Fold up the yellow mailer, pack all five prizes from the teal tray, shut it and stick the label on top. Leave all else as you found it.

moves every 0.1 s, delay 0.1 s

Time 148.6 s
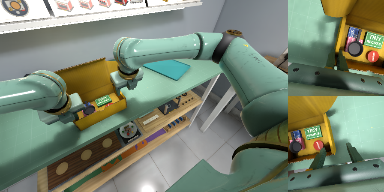C546 R479584348480593531584500555060e563534339 L429594319481594528583500556008e389526255 E468546

R521481545505501503500
R511481547506500503500
R496481547506500504500
R484482544506500504500
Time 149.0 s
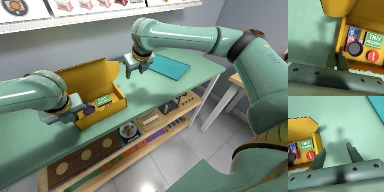C546 R488575366476590537584500554060e573534336 L429594319481594528583500556008e389526254 E468546

R479485538506500503500
R481487530505500503500
R488492517
R496497505502500501500
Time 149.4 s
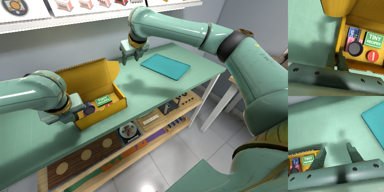C546 R481569383472586543584500555060e566534338 L429594319481594528583500556008e389526254 E468546

R499499499
hold
hold
hold
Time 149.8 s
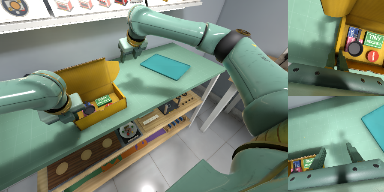C546 R480568384471585544584500555060e565534339 L429594319481594528583500556008e389526254 E468546

hold
R499499499
hold
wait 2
R495501498
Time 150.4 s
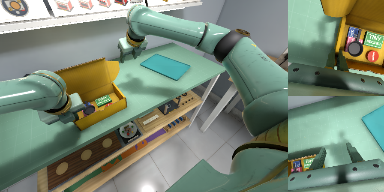C546 R479568384471585544584500555060e564534339 L429594319481594528583500556008e389526254 E468546

R491503496500499500500
R493502494
R496500493
R499499492
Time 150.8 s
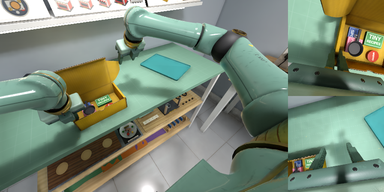C546 R477569383471585544583500555060e563534339 L429594319481594528583500556008e389526254 E468546

R500500491
R501500490
R501500489
R501500488
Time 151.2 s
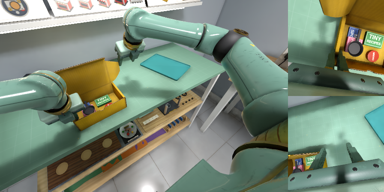C546 R477569379471585545584500555059e563534339 L429594319480594528583500557008e389526255 E468546

R502500487
R502501485
R502501483
R500502482498498502500
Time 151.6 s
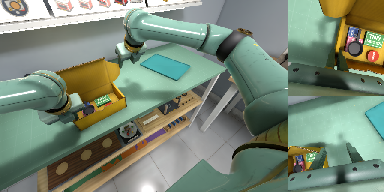C546 R478569374471584545584500555059e565534338 L429594319480594528582500557008e389526255 E468546

R497502483497496504500
R494503483495495506500
R491503484494494508500
R490504485494493509500
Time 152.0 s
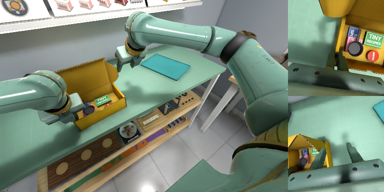C546 R476570366461584537579510560059e569536338 L429594319480594528582500557008e389526255 E468546

R488505486494493509500
R487504488495494507500
R490503491496496504500
R503500501
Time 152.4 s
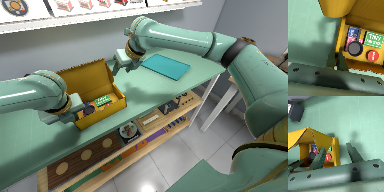C546 R471572362450582529573522565060e571539337 L429594319480594528583500556008e389526255 E468546

R518498511
R530498517
R533499519
R525498525498503500500
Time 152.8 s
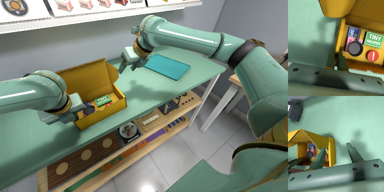C546 R480572367449582527572523565060e576540335 L429594319481594528583500556008e389526254 E468546

R513497529495505499500
R501496522492508498500
R494494510490511497500
R490493503489513496500
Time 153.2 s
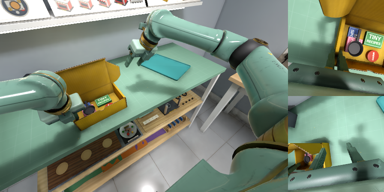C546 R484570376452585524578528556060e578539335 L429594319481594528583500556008e389526254 E468546

R489493500488513496500
R488493499488513497500
R488493499488513497500
R488493499488513497500
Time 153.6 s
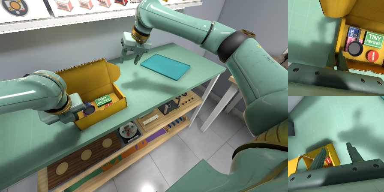C546 R479567377461590516588532535060e567535338 L429594319481594528583500556008e389526254 E468546

R488493499488513497500
R489493499488513497500
R488493499488513497500
R488493499488512497500
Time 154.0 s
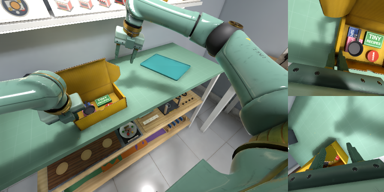C546 R474564376467594504594532507060e554528339 L429594319481594528583500556008e389526254 E468546

R489493498489511497500
R493495499494507498500
R497498499498503499500
hold
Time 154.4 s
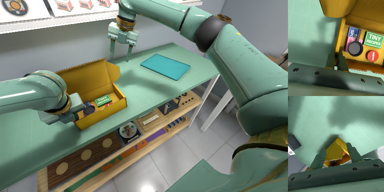C546 R470563376470596498595529494060e547526339 L429594319481594528583500556008e389526254 E468546

hold
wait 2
R501500500
hold
R501500500
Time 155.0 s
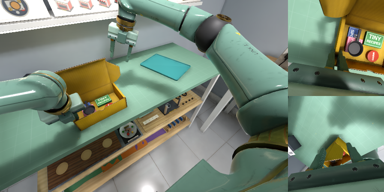C546 R471563376471596498595529494060e547526339 L429594319481594528583500556008e389526254 E468546

hold
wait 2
R501499499 L500500500500500500540
R502499499501500501500 L501497499500500500540
R501499499 L504484496500499500534
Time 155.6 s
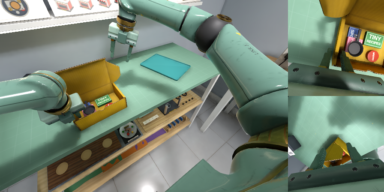C546 R471563376470595498595530494060e548526339 L429594319481594528583500556049e389526254 E468546

L505469492500498500500
L495465488500495497500
L481470485500491493500
L467479485500488490500
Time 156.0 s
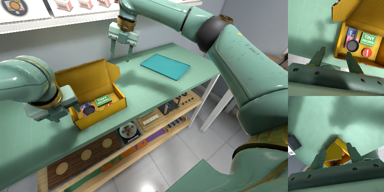C546 R471563376470595499595530494060e548526339 L428582315482594528580497560060e388519251 E468546

L461486486500486488500
L462488492501486488500
L467487499501486489500
L475484510500486489500
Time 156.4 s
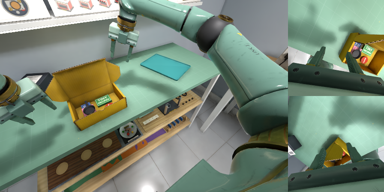C546 R471563376470595499595530494060e548526339 L412576311494596526565484575060e378519237 E468546

L481482520500486488500
L487480529500486488500
L492479535501486489500
L495480535501487490500
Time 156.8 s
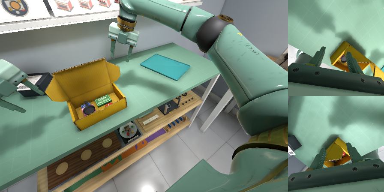C546 R471563376470595499595530494060e548526339 L405568321506597525544475586060e379518237 E468546

L496483530501489492500
L498489518501494495500
hold
hold
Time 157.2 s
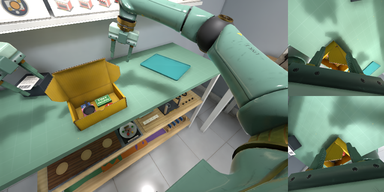C546 R471563376470595499595530494060e548526339 L404562332513596527530471591060e384517246 E468546

hold
R492500491 L510500503501499501500
R483500483501499501500 L520500508
R477500479 L525500513
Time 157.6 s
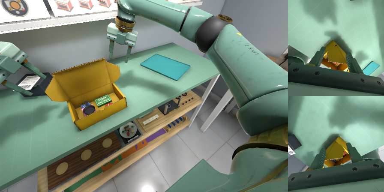C546 R468563374470595499595530494060e548526339 L407562333512595528529470591060e385517246 E468546

R475500479e486495498 L527500516
R476501480 L527501516501500501500
R480501481501500501500 L524501513502500501500
R486502482502500502500 L520502507503500501500
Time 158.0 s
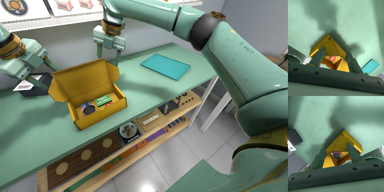C546 R458563365469595499595531495060e542524338 L418563339511595528529470591060e391516253 E468546

R492504484503500503500 L517504502504500502500
R500507486505500504500 L513507495506500504500
R506510487508500505500 L511510490508500505500
R510514485510500507500 L511513486510500507500e489494485
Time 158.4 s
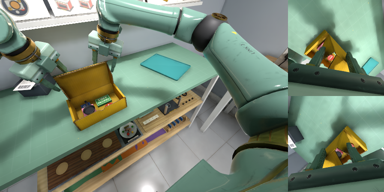C546 R456565359465594506594535497060e544525339 L424565339507594535531465588060e392516254 E468546

R511516482512500509500 L512516484512500509500e490494485
R511518483513500510500 L512517485513500510500
R509519486513499510500 L510518487514500509500
R507520489513499509500 L508519490513500509500
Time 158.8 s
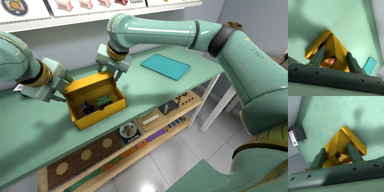C546 R460572353454586523588547505060e557530339 L429572333495586551536454581060e388514249 E468546

R505520491512500509500 L506519492512500509500
R503518494511500508500 L504517495511500508500
R502515497508499506500 L503514497509500506500
R500509500501494504500 L500505501502500502500
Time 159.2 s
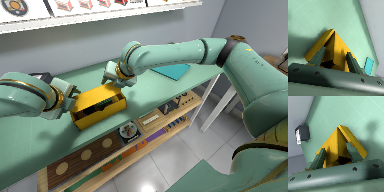C546 R462580350443574537582556514060e565538339 L431579329485574566542445572060e386517249 E468546

R498504504495489502500 L497497504496500497500
R497501506493487502500 L495492507493500495500
R497500506492486502500 L495490506492501495500
R497500506492486501500 L496478504492504500500
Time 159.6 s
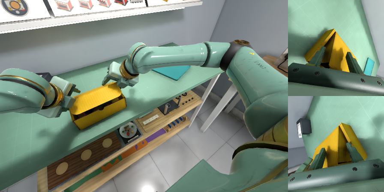C546 R461581351436573523576560523060e570541337 L430579331488578561540447575060e386518249 E468546

R498500506492486501500 L497466500492506506500
R498501505492486501500 L504461496491508510500
R498501506492486501500 L513465493490509511500
R497499506492486502500 L527477488490509511500
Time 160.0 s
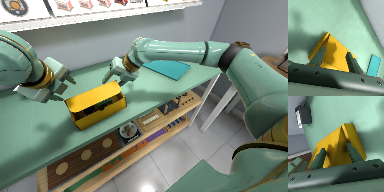C546 R460581353431573500569565531060e570542337 L430565330486584552552461576060e390509248 E468546

R498499506492486502500 L539490483491508510500
R499499506492486501500 L545497481492507509500
R499499505493488501500 L543501481493506507500
R498502502498493498500 L533509480495505505500
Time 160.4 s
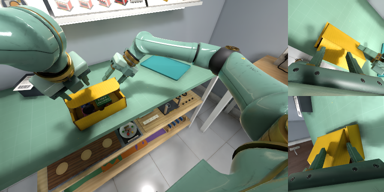C546 R460581355432569477560571536060e565546338 L446561323479587544565479573060e402498253 E468546

R498507499503499494500 L522515481497503503500
R498509498504502493500 L511511488
R499508499504502494500
R499504500
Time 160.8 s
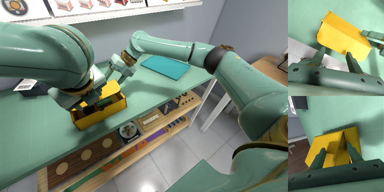C546 R459583356437574477564566538060e561545339 L454566317477588542568484571060e410495257 E468546

hold
hold
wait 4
R500505500501500498500 L502519501
R499507499502501497500 L504537502500501500500
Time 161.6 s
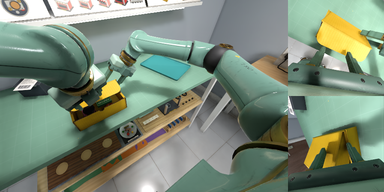C546 R459584356438576479566565539060e560545339 L454566317477588541568484571060e409496257 E468546

R499507500502501497500 L503535505
L500522509
L498514512
L498512514
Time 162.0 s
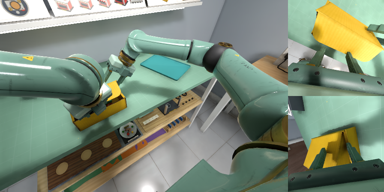C546 R458584356441578481568562540059e559544340 L455580320477588542569484571060e411504263 E468546

R500506499501500499500e498497501 L497511516
R499506499502501497500 L497510515
R499507499503501495500 L495508513
R498508499504501494500 L494507511
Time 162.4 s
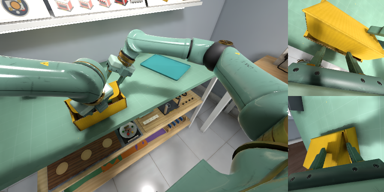C546 R458584356442580483570559540059e559542340 L454583325477588541569484571060e411508265 E468546

R498509499505502492500 L495506508
R498509499507503489500 L498507504
R497510499508503488500 L501507500
R497511499508503487500 L502506498
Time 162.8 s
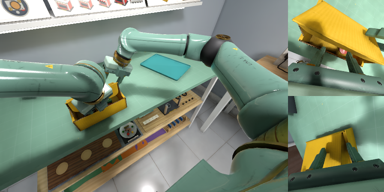C546 R458585356452587491578547542059e554537340 L453587328478588541569484571060e411511266 E468546

R498511499508502488500 L504503495
R498511499508502489500 L506501492
R499511499507502489500 L506499492
R499511499507502489500 L504496491
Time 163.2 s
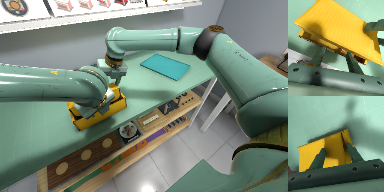C546 R457587356467594503586528543060e546532340 L455589325477588541569485571060e412511267 E468546

R498511500506502490500 L503487483501501501500
R498511500506502491500 L501479474500502502500
R499511500506502492500 L492480476500506507500
R499511500505502493500 L481486485500510512500
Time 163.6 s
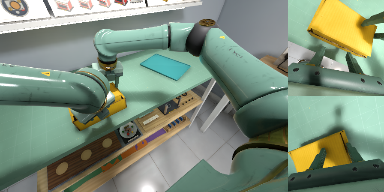C546 R456588356481597513590512542060e539528339 L456584318477588542571485569060e411505264 E468546

R499510501504502493500 L475490491500512514500
R499510501503502494500 L474491493500512515500
R499510501503502496500 L475492493500512515500
R499509501502502498500 L476492494500512515500
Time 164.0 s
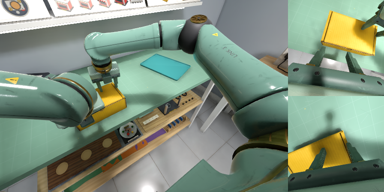C546 R456589356492598520592499540060e533526338 L447579313468582548582499557060e408499259 E468546

L475493494500512515500
R499507501 L475492495501512515500
R499498501 L475492495501512514500
R500487501499500500500 L476492495500512514500
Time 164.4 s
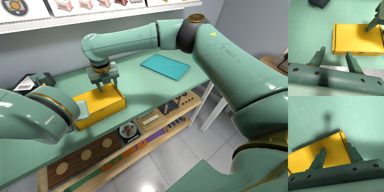C546 R456589356494598521592497539060e532525337 L436575311460573556590518541060e403497253 E468546

R501480501495497500500 L476492494500512515500
R504480500491494501500 L477491493501511515500
R505486501488493501500 L476493496501511514500
R505492502487493501500 L475495499500512514500
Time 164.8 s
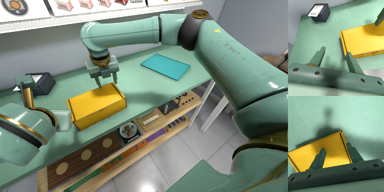C546 R457583356493599514590501544060e533523337 L426572308456563564589537525060e397496247 E468546

R502496501491495501500 L474496500500512515500
R501498499 L473497502501512515500e474517479
L473498505501512514500e468530476
L471501508501512514500e467536473
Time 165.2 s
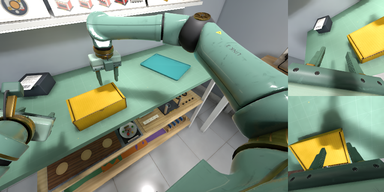C546 R458581356490600500586508550060e534525337 L415570309456553573582556509060e387500238 E468546

L469503513501512515500e471537473
L468505516501513515500e476536474
Re500501500 L467506518501513514500e481534474
Re499497499 L467506519501512514500e485531476
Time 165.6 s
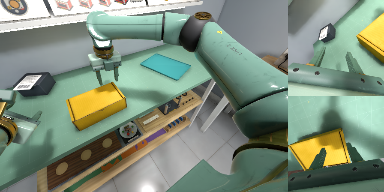C546 R459580356491600500587508550060e535524337 L402570314460542581569573496060e375515227 E468546

L467507519501512514500e489529479
L467507520502513514500
L467507520502513514500
L468507519501513514500e496515490
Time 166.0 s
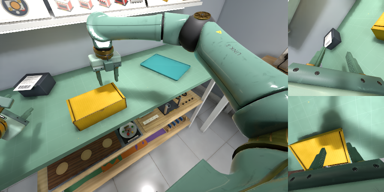C546 R458581356491600500587508549060e534524337 L387574323467533588550586487060e370527219 E468546

L468507519501513514500
L467507519501513514500
L468506520501513514500
L469507520501513514500
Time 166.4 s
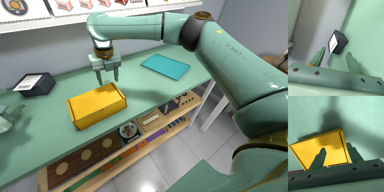C546 R458581356491600500587508549060e535524337 L373577332477525594527594481060e369532217 E468546

L472510523501512513500
L475515526501510511500
L483519526500506506500
L491519523500502502500
